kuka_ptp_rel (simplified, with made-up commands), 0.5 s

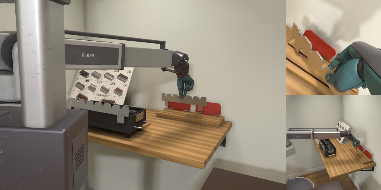R joints 40 87 271 12 -51 -21, 734 -513 141, 0 -1 -100, 92 -40 1, 0, tips 17 41 122, 23 60 122, 6 52 123, -8 29 65, -17 31 57. Torso joints 682. Base. Camera -675 -403 427, 98 7 -20, 8 -100 3

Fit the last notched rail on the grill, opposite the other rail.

PTP_REL {A1 -5.75, A2 1.96, A3 -93.4, A4 -4.50, A5 -0.96, A6 7.63}
SET_thumb({thumb_x -2.1, thumb_y -0.7, thumb_z 1.0})
SET_middle({middle_x 0.6, middle_y 0.6, middle_z 1.3})
